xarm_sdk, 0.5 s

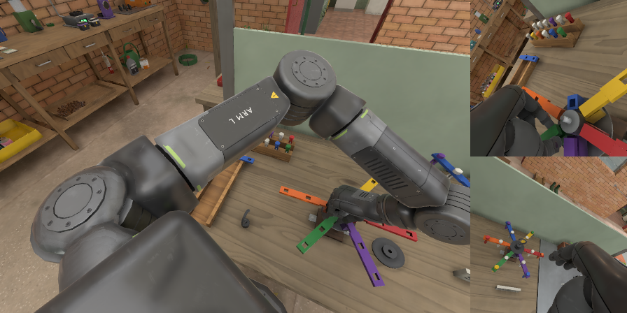R 416 -287 510, 0 0 -100, 100 0 0, 96, tips 15 -12 123, 21 106 124, 4 106 125, -13 107 122, -28 104 102. L 387 22 111, -12 4 -99, -17 -99 -2, 4, tips 16 -33 124, 16 -58 125, 7 -45 63, -10 -43 56, -22 -41 51. Base. Head 45 48. Camera 58 53 591, 46 47 -75, 71 -71 -2
right.set_servo_cartesian([415.8, -286.9, 510.3, 179.9, 0.1, 90.0])
right.set_gripper_position(850)
right.move_thumb(14.9, -12.0, 123.1)
right.move_index(21.1, 105.6, 124.2)
right.move_middle(3.9, 106.3, 125.3)
right.move_ring(-12.5, 106.7, 121.6)
right.move_little(-28.2, 104.4, 102.2)
left.set_servo_cartesian([387.4, 21.9, 111.4, -179.1, 7.4, -9.7])
left.set_gripper_position(32)
left.move_thumb(16.0, -33.3, 123.7)
left.move_index(15.8, -58.4, 125.5)
left.move_middle(6.7, -45.4, 63.0)
left.move_ring(-10.1, -43.1, 55.6)
left.move_little(-21.8, -41.5, 50.9)
base.move(0.0, 0.0, 0.0)
head.move(45.0, 48.0)

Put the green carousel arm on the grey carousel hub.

right.set_servo_cartesian([415.6, -287.1, 509.8, 179.9, 0.1, 89.9])
left.set_servo_cartesian([387.7, 21.3, 106.7, -179.1, 7.3, -9.7])
left.set_gripper_position(0)
left.move_thumb(18.0, -49.6, 118.3)
left.move_index(18.9, -41.7, 119.3)
left.move_middle(6.7, -45.4, 62.9)
left.move_ring(-10.4, -42.6, 55.8)
left.move_little(-21.2, -40.7, 51.1)
head.move(44.9, 48.0)
